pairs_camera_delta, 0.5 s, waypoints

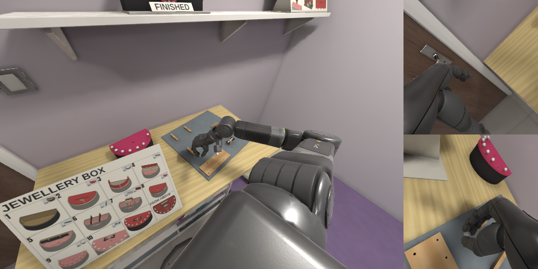R -8 101 686, -2 72 70, -97 -17 15, 6, tips 16 35 125, 24 56 126, 7 57 125, -10 41 60, -21 40 54. L -742 181 293, -1 72 69, 35 65 -67, 96, tips 15 13 123, 23 -104 125, 6 -106 126, -10 -40 66, -21 -39 59. Base. Head -47 43. Camera 629, 2 -72 -70

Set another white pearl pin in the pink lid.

R: position x=-165 y=-79 z=-3 rotation rx=+1.0 ry=-3.4 rz=-5.1 grip=-6 thumb thumb_x=+0 thumb_y=+5 thumb_z=-2 index index_x=+0 index_y=-2 index_z=-1 middle middle_x=+0 middle_y=-2 middle_z=-1 ring ring_x=-1 ring_y=+0 ring_z=-1 little little_x=+0 little_y=+0 little_z=+1 | L: position x=-1 y=+0 z=+1 rotation rx=+0.0 ry=+0.1 rz=-0.1 thumb thumb_x=+0 thumb_y=+0 thumb_z=+0 index index_x=+0 index_y=-2 index_z=+0 middle middle_x=+0 middle_y=+0 middle_z=+0 little little_x=+0 little_y=+0 little_z=+0 | base forward=+0 left=+0 turn_left=+0.0
